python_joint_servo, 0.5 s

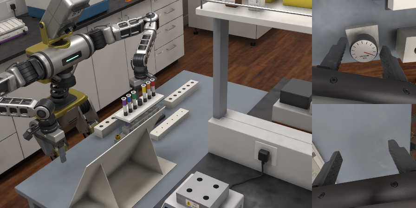R joints 121 78 -122 110 -85 86 -59, 380 -380 121, 0 0 -100, -100 0 0, 80. L joints 106 63 -122 132 -96 72 49, 317 230 50, 0 -1 -100, -33 -94 0, 58. Torso joints 414. Base. Camera 1506 -1112 1071, -55 66 -51, 79 60 -7
right.servo_j([2.104, 1.357, -2.130, 1.928, -1.481, 1.503, -1.030])
right.gripper.move(0.080)
left.servo_j([1.856, 1.093, -2.133, 2.310, -1.683, 1.251, 0.859])
left.gripper.move(0.058)
torso.move(0.414)
base.move(0.000, 0.000, 0.000)

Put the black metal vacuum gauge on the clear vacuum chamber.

right.gripper.move(0.081)
left.servo_j([1.855, 1.093, -2.132, 2.311, -1.684, 1.251, 0.860])
left.gripper.move(0.033)
